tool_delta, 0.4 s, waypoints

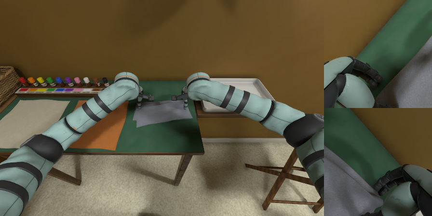R 106 451 421, 0 100 0, 0 0 100, 45, tips 13 10 105, 18 68 106, 4 67 105. L -102 450 421, 0 100 0, 0 0 -100, 46, tips 13 -10 105, 18 -68 106, 3 -68 106. Base. Head 0 34. Camera 469, 0 76 65, 100 0 0

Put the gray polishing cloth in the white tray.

R500500497500500500503t500498500i500502500m500502500 L500500497500500500504t500501500i500498500m500499500 B500500500
